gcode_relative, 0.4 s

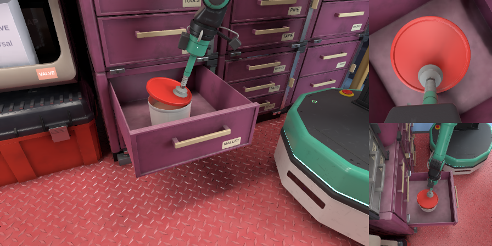R 558 -286 118, 25 -16 -96, -43 -90 3, 0. Camera 796 279 440, -33 -75 -57, -92 40 2

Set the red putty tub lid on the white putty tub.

G91 G1 X-15.2 Y13.4 Z-0.8 A5.0 B5.2 C-8.6 S0.0
